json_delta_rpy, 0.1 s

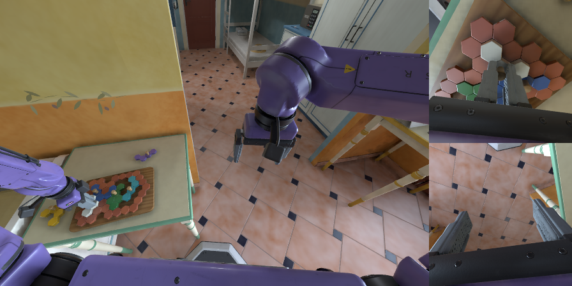R 346 -92 313, 0 0 -100, 0 100 0, 94. L 282 494 50, 0 0 -100, 73 69 0, 15. Base. Camera 128 5 617, 65 4 -76, 6 -100 0

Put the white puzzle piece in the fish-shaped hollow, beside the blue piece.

{"left": {"position": {"x": -0.1, "y": 0.2, "z": -1.9}, "grip": 0.00}}
